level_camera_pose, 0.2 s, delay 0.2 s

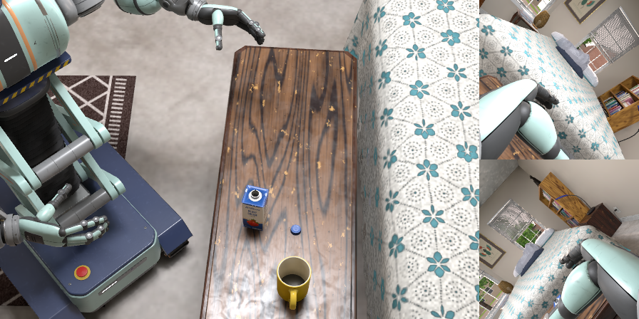R -354 1296 758, 69 10 72, 72 0 -70, 96, tips 15 -12 123, 21 106 124, 4 106 125, -13 107 122. L -28 1335 1257, 39 15 -91, -90 -12 -41, 96, tips 15 12 123, 21 -106 124, 4 -106 125, -13 -107 122. Camera 2126, -2 83 56, 100 2 0
R412824440569510572572500430096t500500500i500500500m500500500r500500500 L493834564539515409410488459096t500500500i500500500m500500500r500500500

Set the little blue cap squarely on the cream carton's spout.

R412826440 L493836564
